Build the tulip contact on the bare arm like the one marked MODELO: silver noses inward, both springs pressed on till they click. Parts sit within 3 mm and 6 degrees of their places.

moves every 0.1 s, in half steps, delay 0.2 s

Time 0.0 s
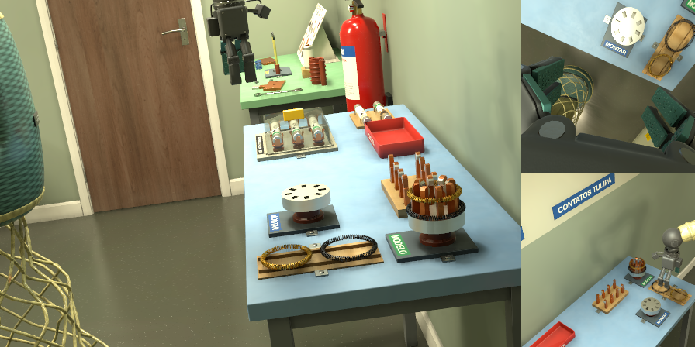C518 R483574635500600499516499401112e399481556

hold
B505500500
B517500500
B531500500
R510506503 B543500500
B550500500
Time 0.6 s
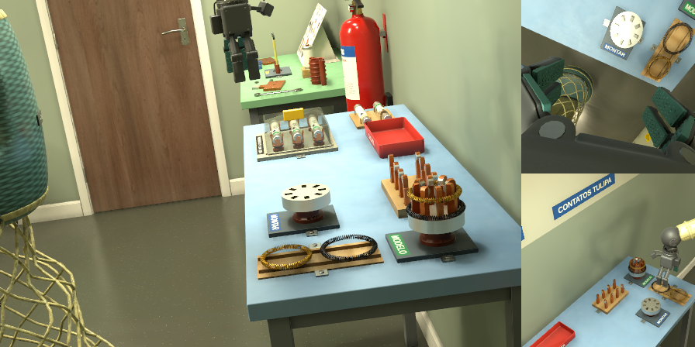C518 R487574636501600499516499401112e403481557

B551500500
B547500500
B538500500
B524500500
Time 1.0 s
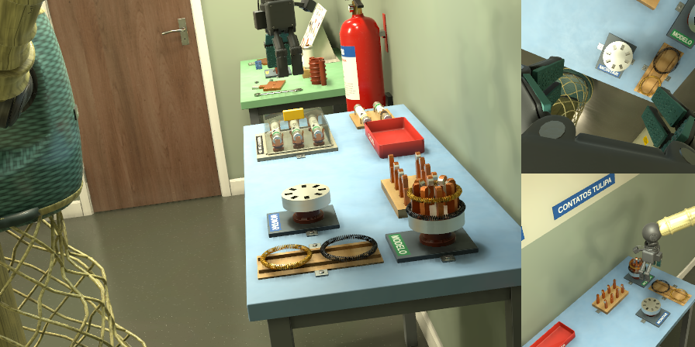C518 R509575640500600499516499401112e423481560

hold
hold
hold
hold
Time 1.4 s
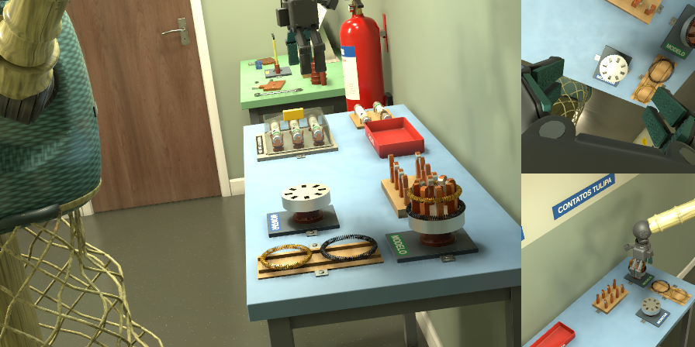C518 R518575641500600499516499401112e434481562

hold
hold
hold
hold
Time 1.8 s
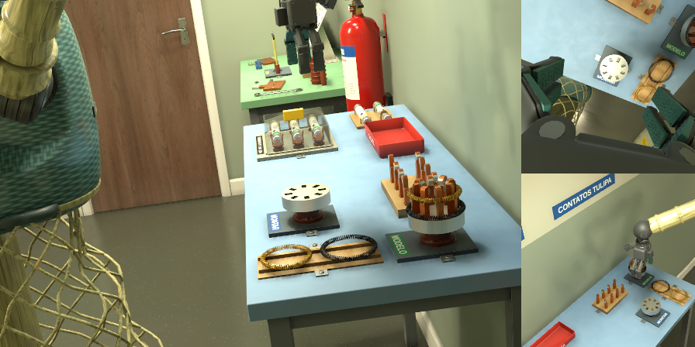C518 R518575641500600499516499401112e434481562

hold
hold
R510510499500512500460
R525522498502526499460
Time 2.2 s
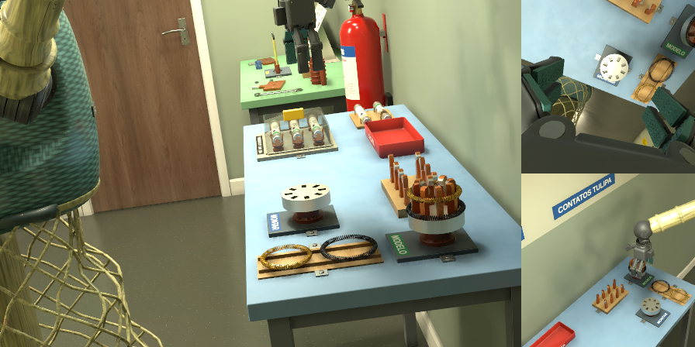C518 R517574641500600499516499401112e433481562

R552546496502546499460
R576566494500566500460e553506549
R597582491501578502460e571516562
R606588488500580500468e578524570
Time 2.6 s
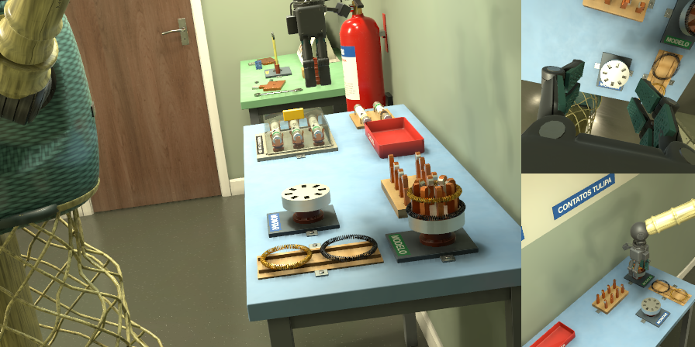C518 R525582640500600500490500400061e437481566

R610590487499582498500e581532573
R610590488499582498500e584542574
R612590488499582498500e582552575
R610590487499582498500e579560574
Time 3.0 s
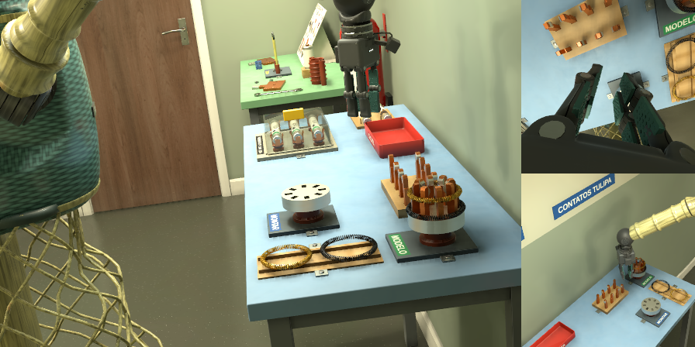C518 R548601637499600500435499424028e454486581

R600584488499580498500e572562570
R584574491499574498500e560560561
R559552494499556498500
R537532496499536496500
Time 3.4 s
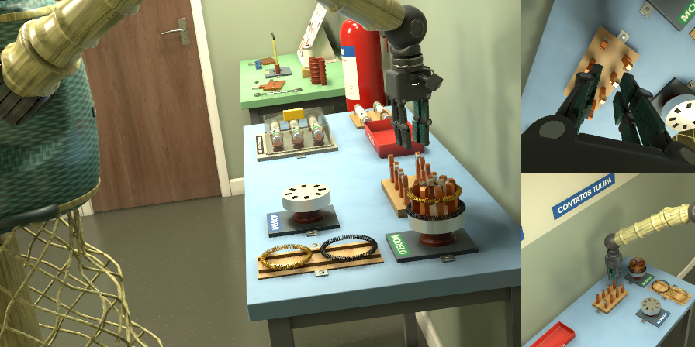C518 R571620635499600500403499474028e472499597

R517512500501518496500
hold
hold
hold
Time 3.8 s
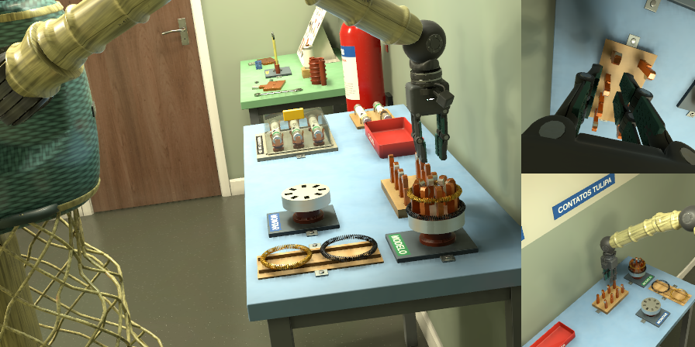C518 R578626634500600500400500497028e478507604

R496504501
R493510505
R493516505500498500500
R495520504
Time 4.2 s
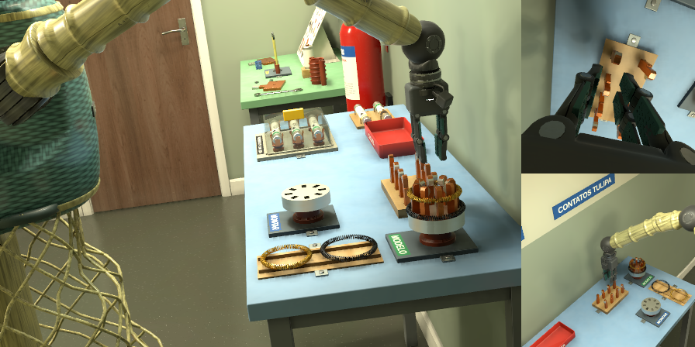C518 R577627634500600500400500497028e478506604

R497524503
R499526503
R498524501
R498522501e506514498
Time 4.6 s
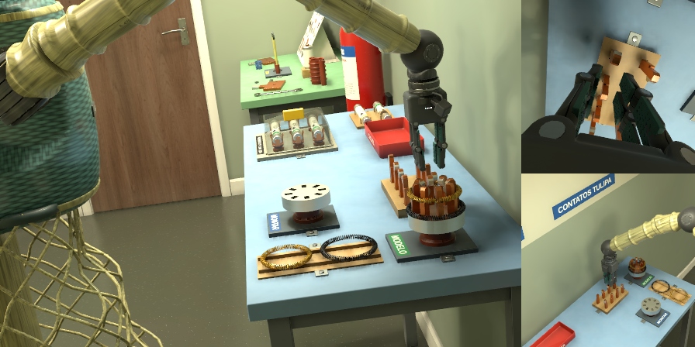C518 R576632635500600500400500496028e479508604

R498518501e506514498
R500512500500500500472e504510499
Re502504499
hold
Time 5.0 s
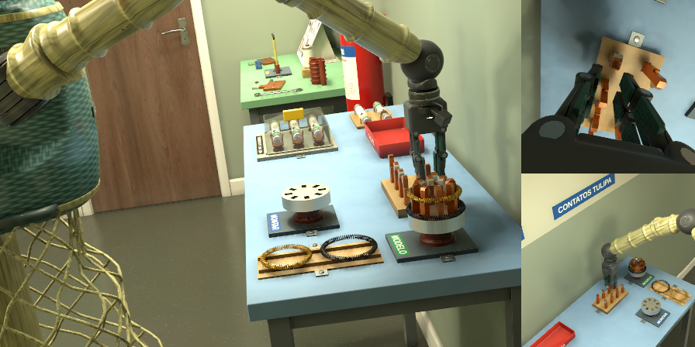C518 R576636635500600500400500496028e480511604

R499498503
R499496503
R498484501
R498466501
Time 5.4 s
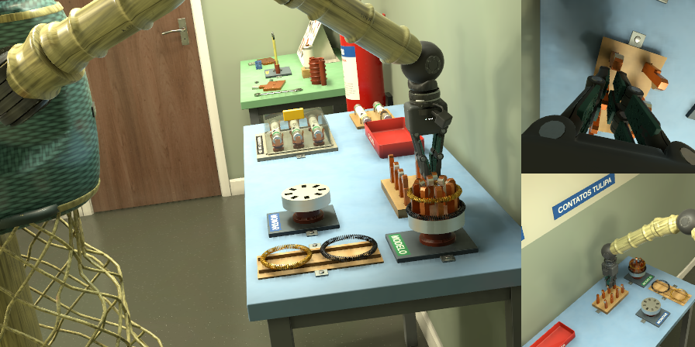C518 R576637635500600500400500496009e480511604

R496436499500504500500
R487416500500510500500e472448493
R467416497500518500500e461436486
R442432491498526501500e452428485
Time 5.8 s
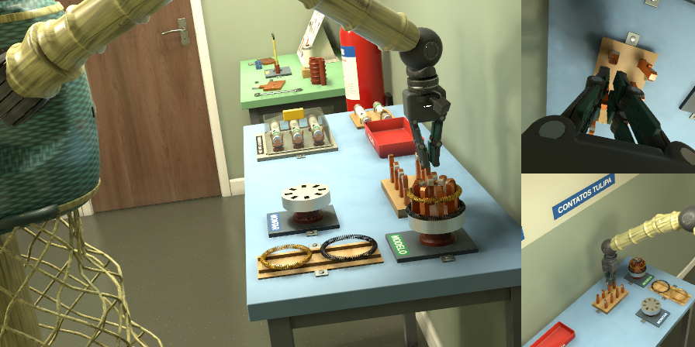C518 R576627635500600500400500499009e478507604

R414460484499530503500
R391482481501532502500
R376496478501532502500e433426479
R372498480501532502500e433430484
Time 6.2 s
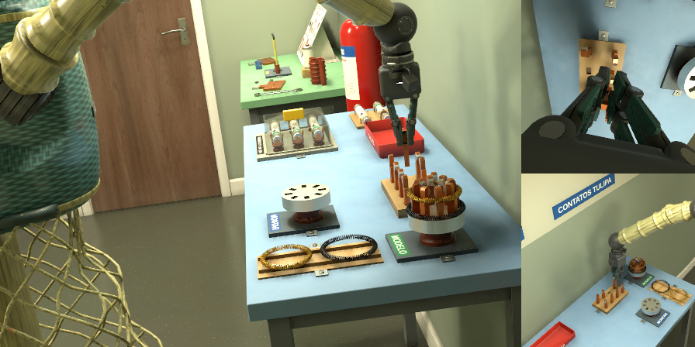C518 R561615632501600500402501518009e468491601

R371500478501532502500e433434492
R371500478501532502500e434436498
R371500478499532503500e436438504
R374498479499532503500e438442509
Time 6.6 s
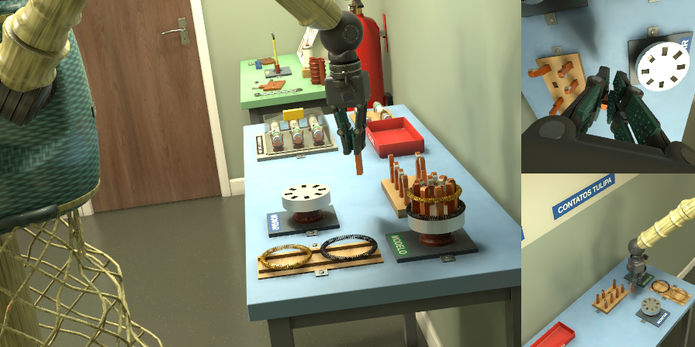C518 R534615627501600500409501541009e453475598

R385498481501530502500e441450514
R401500484501528502500e451456530
R430500489499522503500e470466540
R459500493499514503500e484480531
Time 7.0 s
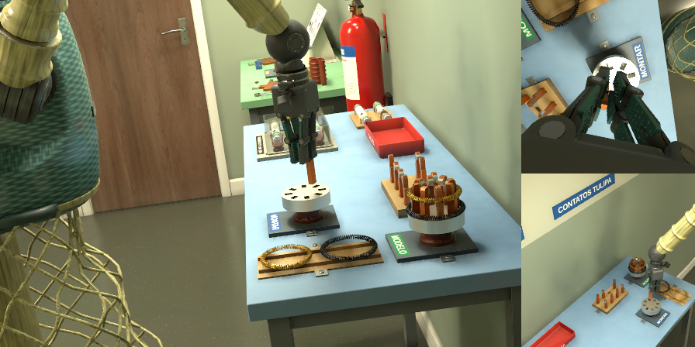C518 R508615622501600500421501561009e439462599

R482502498
R495504498
hold
hold
